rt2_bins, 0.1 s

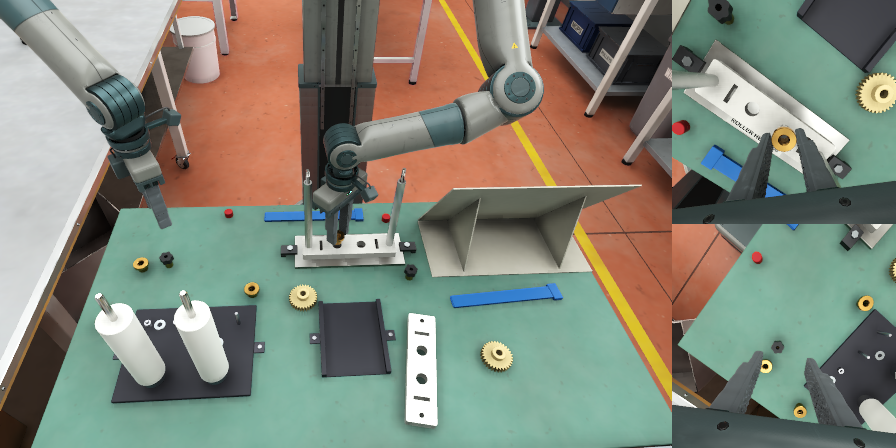R 473 -414 946, -1 0 -100, 86 51 0, 58. L 445 -34 830, 0 0 -100, 71 -71 0, 33. Base. Camera 1111 -111 1602, -67 7 -74, 7 100 4

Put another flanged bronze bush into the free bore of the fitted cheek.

0 129 115 115 129 129 134 139 128 128 128 128 128 128 255 128 128 128
